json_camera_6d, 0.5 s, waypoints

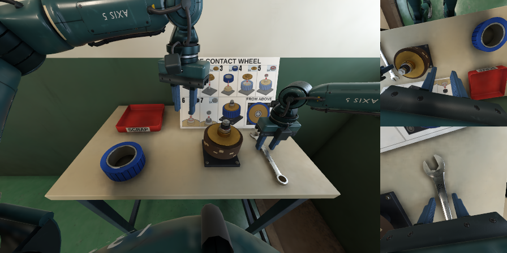R 282 74 475, 0 76 65, 100 0 0, 40. L -15 -52 356, -1 77 64, -92 -25 29, 34. Base. Head 8 40. Camera 383, 0 -77 -64
{"right": {"position": [0.282, 0.074, 0.475], "rotation": [0.002, -0.647, 0.762, 1.000, 0.002, -0.001], "gripper": 0.040}, "left": {"position": [-0.015, -0.052, 0.356], "rotation": [-0.384, 0.585, -0.714, -0.923, -0.249, 0.293], "gripper": 0.034}, "base": [0.000, 0.000, 0.000], "head": [0.142, 0.698]}

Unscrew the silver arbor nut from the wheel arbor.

{"right": {"position": [0.301, 0.012, 0.401], "rotation": [0.002, -0.647, 0.762, 1.000, 0.002, 0.000], "gripper": 0.040}, "left": {"position": [0.094, -0.047, 0.352], "rotation": [-0.393, 0.588, -0.707, -0.920, -0.256, 0.298], "gripper": 0.034}, "base": [0.000, 0.000, 0.000], "head": [0.141, 0.698]}
